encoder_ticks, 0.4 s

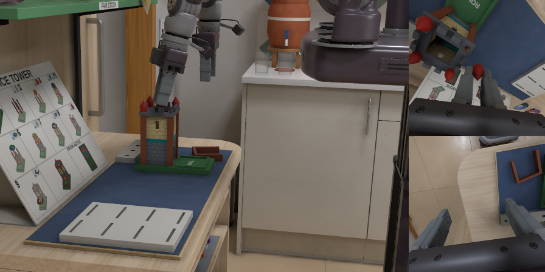R joints 10 15 50 85 0 30 -12, 419 -256 209, 0 0 -100, -3 100 0, 94. L joints -19 26 39 88 -32 20 76, 469 87 197, 21 11 -97, -46 89 0, 17. Torso joints 897. Base. Camera 112 1452 467, 18 -95 -25, -98 -19 2
2167,2217,2615,3019,2044,2391,1910,94,1827,2340,2494,3052,1689,2276,2913,17,897,0,0,2048

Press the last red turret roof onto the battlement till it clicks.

2167,2217,2615,3019,2045,2390,1909,94,1776,2347,2494,3044,1703,2280,2926,0,897,0,0,2048
